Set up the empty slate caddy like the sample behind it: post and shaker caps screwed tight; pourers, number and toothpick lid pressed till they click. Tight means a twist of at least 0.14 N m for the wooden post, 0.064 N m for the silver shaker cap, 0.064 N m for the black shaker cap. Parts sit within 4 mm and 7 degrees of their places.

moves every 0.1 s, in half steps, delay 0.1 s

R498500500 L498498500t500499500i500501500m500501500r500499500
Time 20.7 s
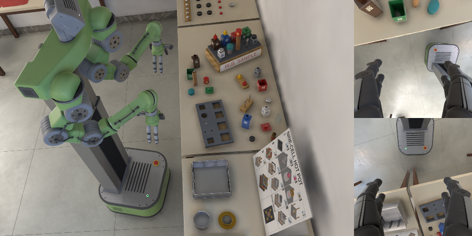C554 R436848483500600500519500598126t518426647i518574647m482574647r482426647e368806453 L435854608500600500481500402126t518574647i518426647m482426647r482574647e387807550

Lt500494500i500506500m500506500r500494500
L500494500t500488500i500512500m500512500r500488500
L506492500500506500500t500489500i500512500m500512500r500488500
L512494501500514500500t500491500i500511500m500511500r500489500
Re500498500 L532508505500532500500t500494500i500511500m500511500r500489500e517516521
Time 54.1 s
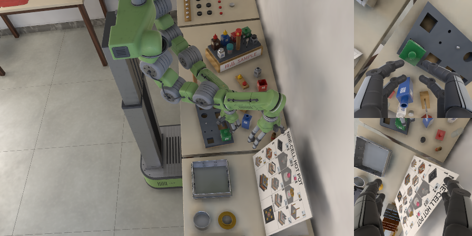C554 R565817447500600500588500547126t518426647i518574647m482574647r482426647e501781481 L531874501501600502431499573043t518530647i518471647m482475646r482525646e482800559

L554476591500470500500r500510500
L556478591500470500500
L558484591500470500500
L556488591500470500500
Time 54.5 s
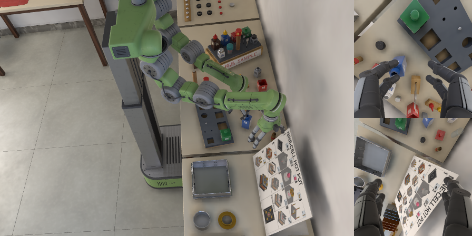C554 R565817447500600500588500547126t518426647i518574647m482574647r482426647e501781481 L543869520501600502417500556061t518538647i518461647m482462646r482538647e485801570

L556492593500470500500
L558496593500470500500
L558498593500470500500
L558496593500470500500
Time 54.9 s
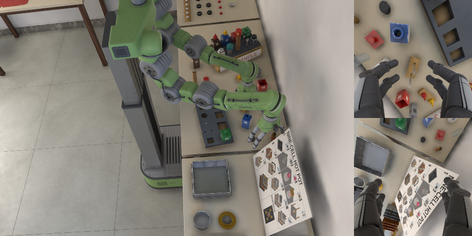C554 R565817447500600500588500547126t518426647i518574647m482574647r482426647e501781481 L556868539500600501407499536062t518539647i518461647m482462646r482538646e490801578

L558498593500470498500
L558502593500470498500
L556510591500470498500
L556518589500470498500
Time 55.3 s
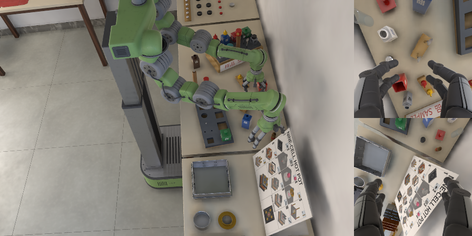C554 R565817447500600500588500547126t518426647i518574647m482574647r482426647e501781481 L571869561500600501401500511062t518539647i518461647m482462646r482538646e499799588

L554528589500470500500
L552530585500472498500
L543528572500476498500
L532524554500482498500
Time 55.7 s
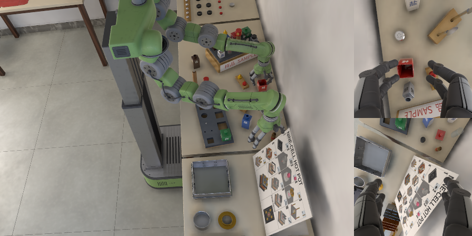C554 R565817447500600500588500547126t518426647i518574647m482574647r482426647e501781481 L583876578499600500400499490062t518539647i518461647m482462646r482538646e509797594

L517514531500490498500
L503508512
L498508504
L498508502500500498500
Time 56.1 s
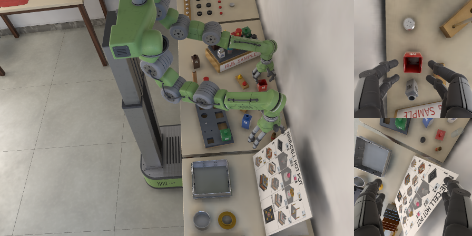C554 R565817447500600500588500547126t518426647i518574647m482574647r482426647e501781481 L585878582499600500401499486062t518539647i518461647m482462646r482538646e512796596

L498506502
L496504502
L496502502
hold
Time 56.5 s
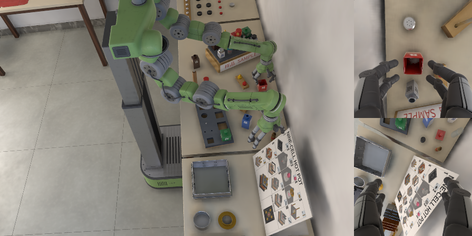C554 R565817447500600500588500547126t518426647i518574647m482574647r482426647e501781481 L586880582500600501401500486062t518539647i518461647m482462646r482538646e512796596

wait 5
L496498502
hold
hold
L494518502
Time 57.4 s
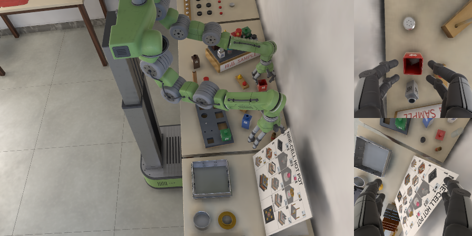C554 R565817447500600500588500547126t518426647i518574647m482574647r482426647e501781481 L585880582500600501401500486062t518539647i518461647m482462646r482538646e512796596

L494540502498498500500
L496540502
L498524502
L498510500
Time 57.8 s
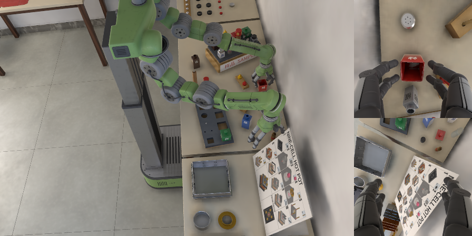C554 R565817447500600500588500547126t518426647i518574647m482574647r482426647e501781481 L585888582500600500401500485062t518539647i518461647m482462646r482538646e514797595

L496502502
hold
hold
Lt500497500i500503500m500503500r500497500
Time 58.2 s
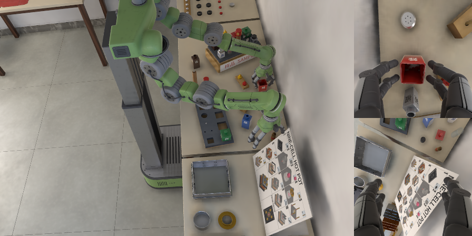C554 R565817447500600500588500547126t518426647i518574647m482574647r482426647e501781481 L585888582500600500401500485062t518539647i518461647m482462646r482538646e514797595

Lt500491500i500508500m500508500r500492500
Lt500498500i500503500m500503500r500497500
Lt500492498i500512498m500512498r500488498
Lt500496500i500503500m500503500r500497500
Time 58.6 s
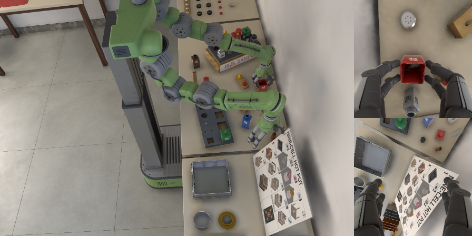C554 R565817447500600500588500547126t518426647i518574647m482574647r482426647e501781481 L585888582500600500401500485052t518534647i518466647m482466646r482534647e514797595

Lt500495500i500505500m500504500r500496500
Lt500496499i500507499m500507499r500492499
Lt500489497i500519495m500519495r500482495
Lt500482494i500528491m500528491r500473491
hold
L496496502
L496494500m500526492
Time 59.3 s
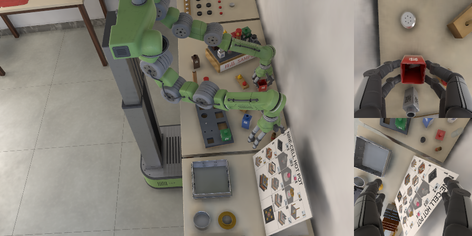C554 R565817447500600500588500547126t518426647i518574647m482574647r482426647e501781481 L585888582500600500401500485044t518530646i518470646m482470646r482530646e514797595

L494490500t500483495
L484480497e480516501
L472468493e462530500
L447460480
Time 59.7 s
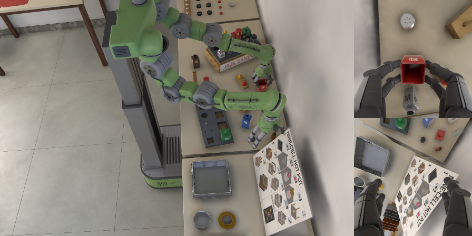C554 R565817447500600500588500547126t518426647i518574647m482574647r482426647e501781481 L584886581500600500401500485044t518530646i518470646m482470646r482530646e512799595

L423454468
L410452462
L412452456
L414460450
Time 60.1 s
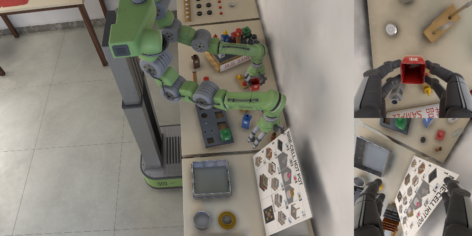C554 R565817447500600500588500547126t518426647i518574647m482574647r482426647e501781481 L570877575501600500401501485044t518530646i518470646m482470646r482530646e495807595

L415470444
L417486438
L419498432
L421506428500498502500
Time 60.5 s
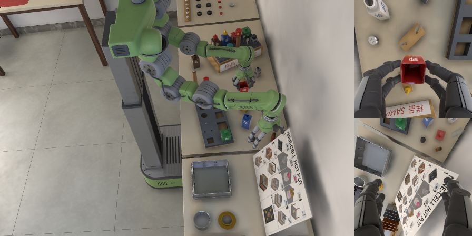C554 R565817447500600500588500547126t518426647i518574647m482574647r482426647e501781481 L552871563501600500401501485044t518530646i518470646m482470646r482530646e480809593

L428508423
L432510419
L438510415
L444510411
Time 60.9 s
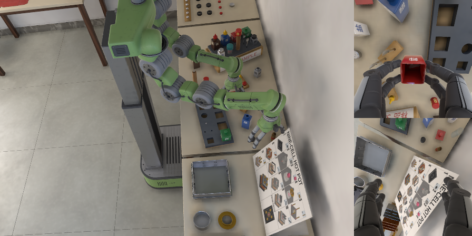C554 R565817447500600500588500547126t518426647i518574647m482574647r482426647e501781481 L537872547501600500401501484044t518530646i518470646m482470646r482530646e472810590

L450508410
L454508408
L458508408
L468506420
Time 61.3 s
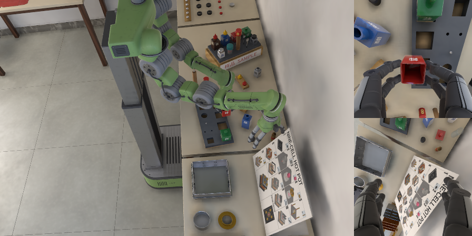C554 R565817447500600500588500547126t518426647i518574647m482574647r482426647e501781481 L525875525500600501401500484044t518530646i518470646m482470646r482530646e471808579

L477506439
L488504465
L494504490
L496506500
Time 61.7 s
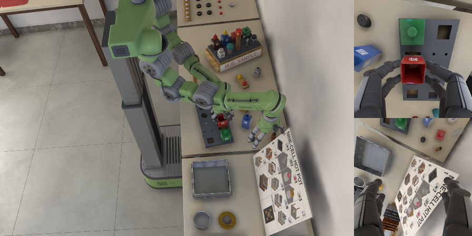C554 R565817447500600500588500547126t518426647i518574647m482574647r482426647e501781481 L521877513500600501401500484044t518530646i518470646m482470646r482530646e472807574

L498512504
L498512502
L498508502
L498504500
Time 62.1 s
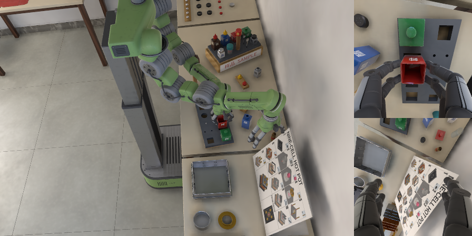C554 R565817447500600500588500547126t518426647i518574647m482574647r482426647e501781481 L521879513500600500401500484044t518530646i518470646m482470646r482530646e472808573

hold
hold
L498498504
hold
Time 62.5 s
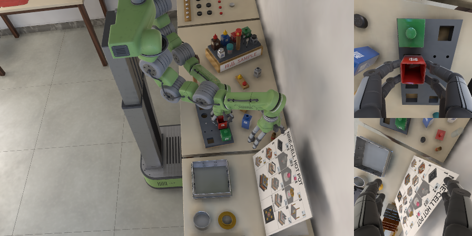C554 R565817447500600500588500547126t518426647i518574647m482574647r482426647e501781481 L521880513500600500401500484044t518530646i518470646m482470646r482530646e472808573

hold
hold
L500500502500498500500
L502500504498496500500
L502504504
